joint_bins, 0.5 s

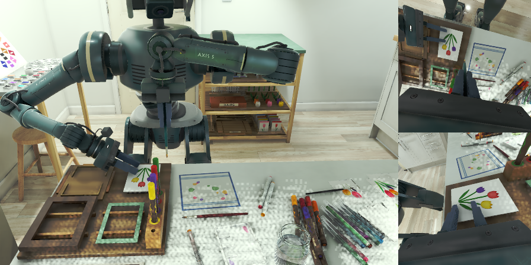R joints 14 63 -47 131 -89 43 -52, 274 -84 38, 0 83 -56, 100 0 0, 30. L joints 100 22 -80 115 104 -98 95, 336 29 229, 0 -1 -100, -1 100 -1, 7. Torso joints 308. Base. Camera 1084 92 601, -88 4 -48, 4 100 0

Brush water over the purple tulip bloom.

128 128 128 128 128 128 127 70 131 180 129 124 111 116 69 1 129 128 128 128
